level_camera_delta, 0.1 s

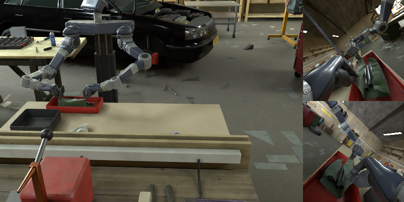R -637 834 1850, 54 84 -6, 84 -54 -9, 0, tips 15 43 124, 23 49 125, 7 51 126, -10 43 56, -22 42 51. L -449 823 1833, -58 82 1, 82 58 0, 0, tips 10 -40 125, 20 -44 123, 6 -49 126, -10 -43 56, -22 -42 51. Base. Camera 1744, 0 43 90, 100 1 0

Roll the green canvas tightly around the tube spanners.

R500500500t503528486i496485493m497486491r500500500l501499501 L500497500500500500501t508468485i500509495m498516490r500500500l501501501 B500500500
